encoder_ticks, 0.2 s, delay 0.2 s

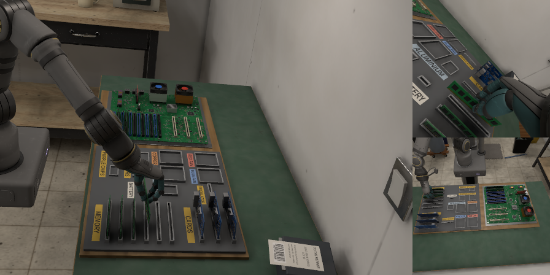R joints 38 14 1 114 46 30 -74, 452 -206 81, 0 0 -100, 100 0 0, 0, tips 12 33 105, 20 45 106, 6 46 106. Torso joints 544. Base. Camera 381 -1149 798, 17 85 -49, 98 -12 13
2481,2202,2056,3345,2575,2391,1211,0,12,33,105,20,45,106,6,46,106,544,0,0,2048

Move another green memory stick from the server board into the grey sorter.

2513,2254,2061,3318,2613,2386,1145,0,13,38,103,20,41,105,5,44,104,544,0,0,2048
